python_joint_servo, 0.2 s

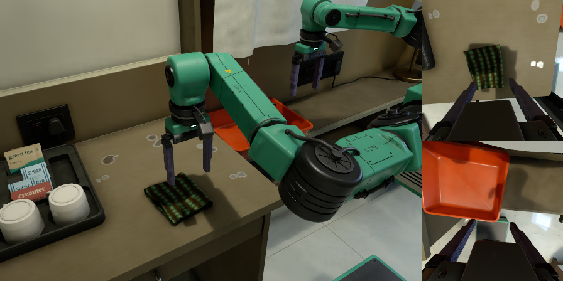R joints 109 10 -88 81 108 -98 72, 475 27 180, 0 0 -100, 0 -100 0, 80. L joints 61 106 -46 108 102 -102 6, 324 501 161, 1 1 -100, 0 -100 -1, 76. Torso joints 547. Camera -213 770 644, 71 -43 -56, -52 -85 0
right.servo_j([1.900, 0.183, -1.541, 1.415, 1.880, -1.707, 1.259])
right.gripper.move(0.080)
left.servo_j([1.070, 1.858, -0.806, 1.893, 1.779, -1.779, 0.110])
left.gripper.move(0.076)
torso.move(0.547)

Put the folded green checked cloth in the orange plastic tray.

right.servo_j([1.900, 0.183, -1.540, 1.416, 1.880, -1.707, 1.259])
left.servo_j([1.065, 1.830, -0.782, 1.891, 1.773, -1.801, 0.184])
